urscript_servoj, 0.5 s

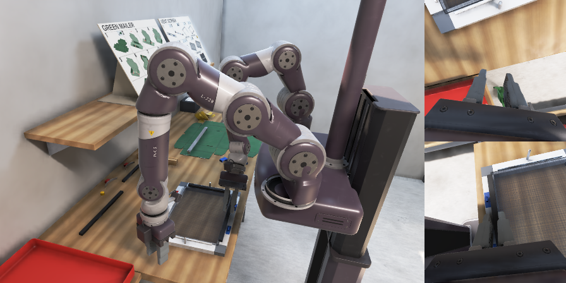R joints -17 23 72 101 -58 -49 158, 228 10 49, 0 66 -75, 100 1 1, 15. L joints 16 52 -3 127 -1 4 48, 369 279 75, 0 0 -100, -90 44 0, 35. Torso joints 827. Base. Camera 114 780 681, 21 -87 -44, -97 -25 4
servoj([-0.2913, 0.4084, 1.2632, 1.7559, -1.0179, -0.8466, 2.7621]) # right
rq_move(215) # right
servoj([0.2835, 0.9031, -0.0469, 2.2155, -0.0095, 0.0705, 0.8369]) # left
rq_move(160) # left
set_torso([0.827])
set_base([0.000, 0.000, 0.0000])

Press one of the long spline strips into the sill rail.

servoj([-0.3356, 0.4197, 1.2607, 1.7415, -0.9881, -0.8600, 2.7793]) # right
rq_move(255) # right
servoj([0.2836, 0.9039, -0.0468, 2.2149, -0.0063, 0.0703, 0.8338]) # left
set_base([0.000, 0.000, 0.0001])
